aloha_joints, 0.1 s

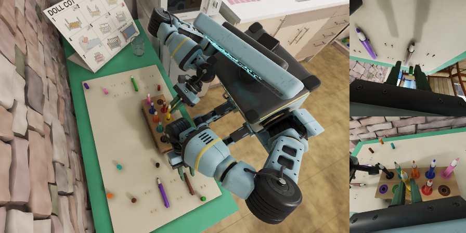R joints 149 25 -92 138 60 -90 102, 460 -38 130, 75 16 -65, 22 -98 0, 13. L joints 153 25 -116 107 98 -108 -16, 494 227 60, 0 64 -77, -100 0 0, 33. Torso joints 234. Base. Camera 640 279 719, -27 -41 -87, -91 39 10
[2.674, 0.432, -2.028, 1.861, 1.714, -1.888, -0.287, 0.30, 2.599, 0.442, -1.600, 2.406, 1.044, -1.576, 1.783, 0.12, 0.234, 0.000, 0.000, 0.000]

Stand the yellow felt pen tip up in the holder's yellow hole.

[2.664, 0.433, -2.032, 1.857, 1.708, -1.884, -0.281, 0.30, 2.588, 0.440, -1.610, 2.411, 1.027, -1.578, 1.790, 0.00, 0.234, 0.000, 0.000, 0.000]
